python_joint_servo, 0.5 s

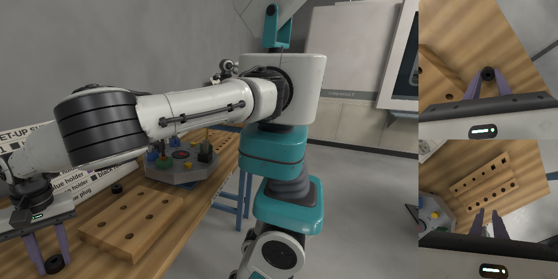R joints 98 80 -89 121 -84 97 -103, 361 -361 193, 0 0 -100, -58 -81 0, 24. L joints 89 72 -114 80 -86 66 -21, 441 513 16, 0 0 -100, 48 88 0, 37. Torso joints 381. Base. Camera -45 691 472, 40 -85 -35, -90 -43 2
right.servo_j([1.706, 1.392, -1.555, 2.107, -1.475, 1.685, -1.797])
right.gripper.move(0.024)
left.servo_j([1.559, 1.249, -1.985, 1.397, -1.496, 1.148, -0.365])
left.gripper.move(0.037)
torso.move(0.381)
base.move(0.000, 0.000, 0.000)

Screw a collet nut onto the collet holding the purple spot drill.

right.servo_j([1.705, 1.391, -1.555, 2.106, -1.475, 1.685, -1.797])
left.servo_j([1.630, 1.288, -1.946, 1.441, -1.510, 1.254, -0.356])
left.gripper.move(0.000)
